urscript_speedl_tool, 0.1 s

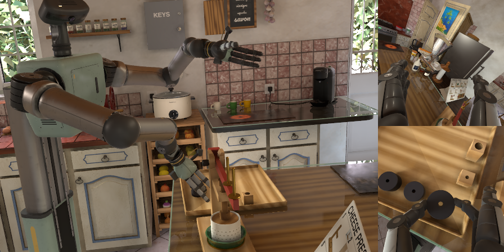R -4 605 1347, 45 86 22, 50 -4 -87, 45, tips 0 -33 144, 23 88 141, 0 30 146, -23 88 141. L 195 110 1376, 70 7 -71, -62 -44 -65, 126, tips 0 76 145, 23 -74 147, 0 -74 147, -23 -74 147. Base. Camera 675, -2 26 97, 100 7 0

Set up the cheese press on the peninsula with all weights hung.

speedl(in_tool([0.004, 0.002, -0.006, 0.00, 0.00, 0.00]), a=5) # right
rq_move(193) # right
set_thumb([0.000, 0.000, 0.000]) # right
set_index([0.000, 0.000, 0.000]) # right
set_middle([0.000, 0.000, 0.000]) # right
set_ring([0.000, 0.000, 0.000]) # right
speedl(in_tool([0.000, 0.000, 0.000, 0.00, 0.00, 0.00]), a=5) # left
rq_move(0) # left
set_thumb([0.000, 0.000, 0.000]) # left
set_index([0.000, 0.000, 0.000]) # left
set_middle([0.000, 0.000, 0.000]) # left
set_ring([0.000, 0.000, 0.000]) # left
set_base([0.000, 0.000, 0.00])
